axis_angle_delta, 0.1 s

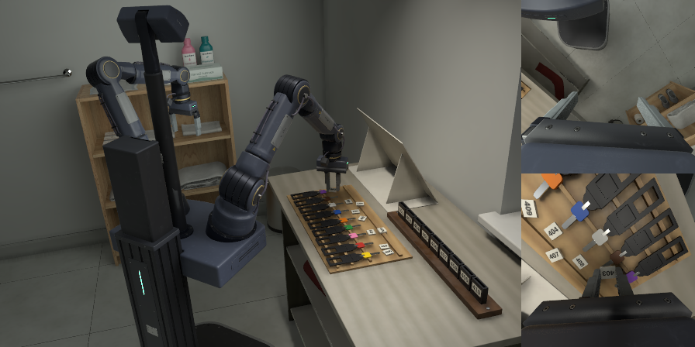R 517 -288 61, 1 0 -100, -21 98 0, 27. L 357 266 272, 0 0 -100, 0 100 0, 110. Base. Camera -1050 -1055 955, 74 52 -43, 54 -84 -8

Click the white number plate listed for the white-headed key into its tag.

right position: -4.3 0.9 0.0; rotation: 0.02 0.01 -1.00 24.8; gripper: 0.0
left position: 0.0 0.0 0.0; rotation: -0.10 -0.99 -0.07 0.1
base: 0.0 0.0 0.0
